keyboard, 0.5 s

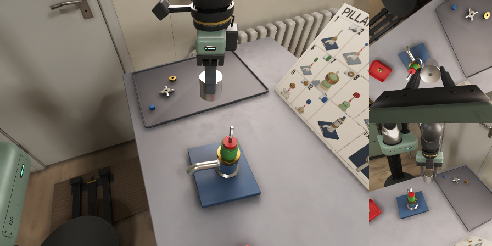R 32 287 361, 0 100 0, 13 0 99, 48. Base. Camera 530, -7 76 64, 100 9 0

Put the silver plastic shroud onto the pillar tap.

> d32 r4 s82 x10
